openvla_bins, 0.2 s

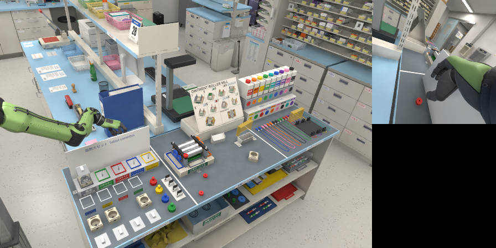R -407 61 1654, 22 74 63, 97 -21 -10, 42, tips 15 18 125, 23 75 126, 6 75 125, -10 40 66. Base. Camera 1209, 5 -81 -58

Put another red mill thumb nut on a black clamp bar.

140 129 134 123 132 134 112 128 128 128 128 128 128 128 128 128 128 128 128 128 128 128
